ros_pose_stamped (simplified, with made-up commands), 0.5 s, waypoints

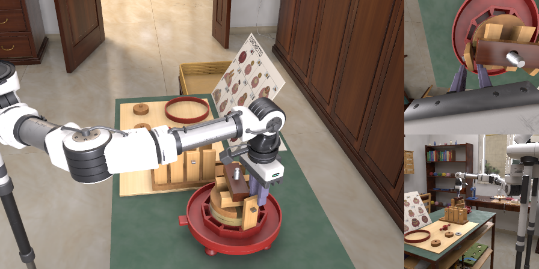R 863 -150 169, 2 0 -100, -41 91 -1, 24. Base. Camera 679 -900 858, 5 83 -56, 100 -5 2
pose: {position: {x: 0.8633, y: -0.1496, z: 0.1687}, orientation: {x: -0.207, y: 0.978, z: -0.002, w: 0.008}}
gripper: {position: 0.0240}
base: {forward: 0.0000, left: 0.0000, turn_left: 0.000}

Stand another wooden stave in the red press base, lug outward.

pose: {position: {x: 0.8358, y: -0.1244, z: 0.2380}, orientation: {x: -0.194, y: 0.981, z: -0.002, w: 0.008}}
gripper: {position: 0.0280}
